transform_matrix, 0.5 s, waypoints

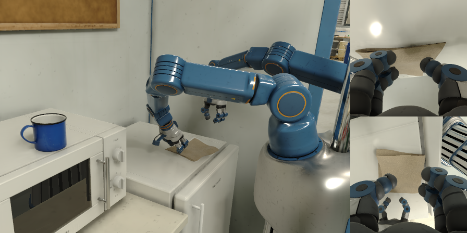R 528 174 997, -4 5 -100, -87 -50 1, 33, tips 0 -29 116, 15 27 118, -15 27 117. L 472 357 900, 28 -45 -85, 86 50 2, 33, tips 0 29 116, 15 -27 117, -15 -27 117. Camera -715 722 1426, 91 -27 -31, -27 -96 5
right matrix: 0.495 -0.868 -0.043 0.528 -0.867 -0.497 0.045 0.174 -0.061 0.015 -0.998 0.997; gripper: 0.033; thumb: 0.000 -0.029 0.116; index: 0.015 0.027 0.118; middle: -0.015 0.027 0.117
left matrix: -0.419 0.864 0.280 0.472 0.738 0.504 -0.449 0.357 -0.528 0.018 -0.849 0.900; gripper: 0.033; thumb: 0.000 0.029 0.116; index: 0.015 -0.027 0.117; middle: -0.015 -0.027 0.117

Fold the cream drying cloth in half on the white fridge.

right matrix: -0.039 -0.997 -0.073 0.476 -0.991 0.029 0.128 0.128 -0.125 0.077 -0.989 0.992; middle: -0.015 0.027 0.118
left matrix: -0.030 0.996 0.083 0.495 0.969 0.050 -0.242 0.333 -0.245 0.073 -0.967 0.945; gripper: 0.034; index: 0.015 -0.028 0.118; middle: -0.016 -0.027 0.117
